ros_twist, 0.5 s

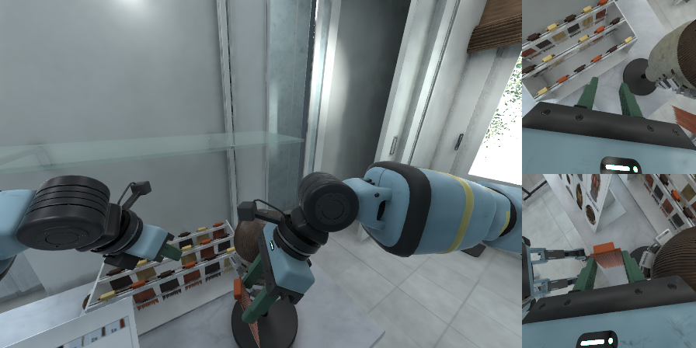R 417 -3 303, -4 53 -85, 100 7 0, 46. L 527 177 305, 52 -20 -83, -35 -94 0, 39. Base. Camera 211 -7 599, 94 -7 -34, -7 -100 0

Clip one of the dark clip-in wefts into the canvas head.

right_twist: {linear: {x: -0.006, y: -0.031, z: -0.054}, angular: {x: -0.06, y: 0.00, z: -0.57}}
right_gripper: {position: 0.034}
left_twist: {linear: {x: 0.155, y: -0.023, z: -0.099}, angular: {x: 0.03, y: 0.40, z: 0.92}}
left_gripper: {position: 0.039}
cmd_vel: {linear: {x: 0.000, y: 0.000}, angular: {z: 0.000}}
